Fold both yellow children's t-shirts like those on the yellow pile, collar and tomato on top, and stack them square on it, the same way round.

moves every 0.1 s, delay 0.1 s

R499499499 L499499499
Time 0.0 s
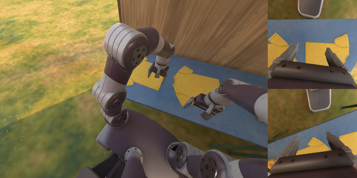C560 R586623286500600500415500553094e559529234 L538626343499600500415499552094e497535300 E532559

E491499
E467497
E433494
R500500500 L500500500 E400492
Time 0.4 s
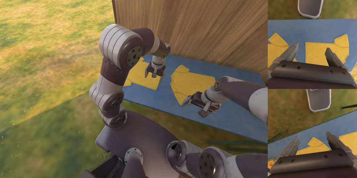C559 R576623299500600500407500538094e557529243 L519627347499600500407499537094e485536298 E522558

E376490
E367489
E373490
E395491
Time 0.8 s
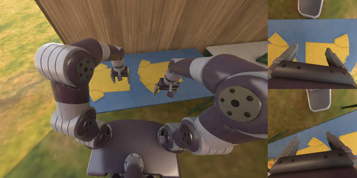C557 R529624327500600500401500483094e542530270 L456628338500600499401499483094e452537279 E491556

E429494
R500499499 L500499499
hold
hold
